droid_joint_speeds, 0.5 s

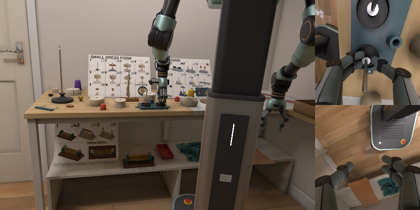R joints -43 2 98 2 -54 -90, 111 -246 767, 0 0 -100, 0 100 0, 59, tips 0 -39 145, 12 38 146, -12 38 146. L joints -16 14 88 14 -72 -156, 302 327 798, -1 0 -100, 91 41 -1, 15, tips 0 16 145, 12 -14 146, -12 -17 146. Torso joints 914. Base. Camera -1035 200 1151, 96 10 -27, 12 -99 6

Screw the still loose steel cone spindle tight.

[0.00, 0.00, 0.00, 0.00, 0.00, 0.00, 0.53, 0.000, 0.000, 0.000, 0.000, 0.000, 0.000, 0.000, 0.000, 0.000, -0.02, 0.02, 0.02, 0.03, 0.01, 2.07, 0.86, 0.000, 0.002, 0.000, 0.000, -0.007, 0.000, 0.000, -0.002, 0.000, 0.000, 0.000, 0.000, 0.000]
